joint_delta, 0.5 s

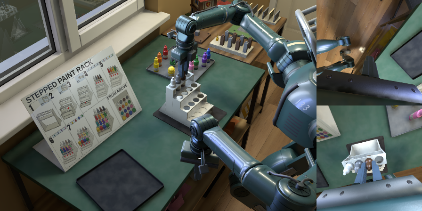R joints 115 59 -101 102 105 -97 83, 444 -297 938, 1 1 -100, -65 -76 -1, 16. L joints 113 42 -107 108 -74 84 -43, 429 163 883, 0 0 -100, 96 -27 0, 0. Torso joints 252. Base. Camera 564 838 1766, -1 -75 -66, -100 2 0

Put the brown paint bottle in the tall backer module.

R498501500501499502500515 B500500500
